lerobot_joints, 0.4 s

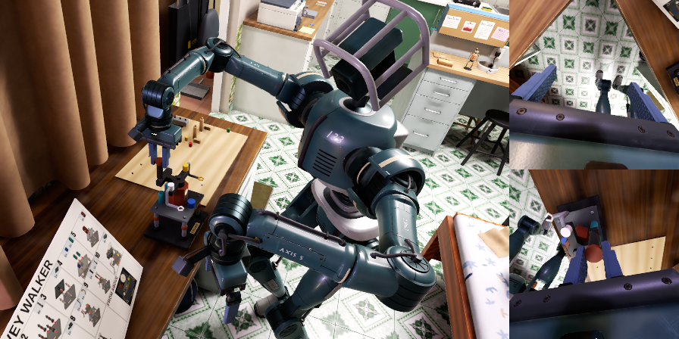R joints 110 27 -106 79 109 -87 -2, 530 -137 274, -1 0 -100, 78 -62 -1, 24. L joints 106 53 -94 89 99 -99 36, 496 310 292, 0 0 -100, 0 -100 0, 110. Torso joints 374. Base. Camera 672 685 930, -37 -69 -62, -92 37 15
{"right_j1.pos": 110.2, "right_j2.pos": 26.9, "right_j3.pos": -106.4, "right_j4.pos": 79.0, "right_j5.pos": 109.3, "right_j6.pos": -86.9, "right_j7.pos": -2.4, "right_grip.pos": 22, "left_j1.pos": 105.6, "left_j2.pos": 53.5, "left_j3.pos": -94.2, "left_j4.pos": 88.8, "left_j5.pos": 99.2, "left_j6.pos": -98.6, "left_j7.pos": 35.7, "left_grip.pos": 100, "t1.pos": 373.9, "forward.pos": 0.0, "left.pos": 0.0, "turn_left.pos": 0.0}

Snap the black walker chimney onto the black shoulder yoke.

{"right_j1.pos": 109.0, "right_j2.pos": 27.0, "right_j3.pos": -106.7, "right_j4.pos": 79.5, "right_j5.pos": 108.5, "right_j6.pos": -85.8, "right_j7.pos": -2.1, "right_grip.pos": 0, "left_j1.pos": 105.6, "left_j2.pos": 53.4, "left_j3.pos": -94.2, "left_j4.pos": 88.7, "left_j5.pos": 99.2, "left_j6.pos": -98.6, "left_j7.pos": 35.7, "left_grip.pos": 100, "t1.pos": 373.8, "forward.pos": 0.0, "left.pos": 0.1, "turn_left.pos": 0.0}
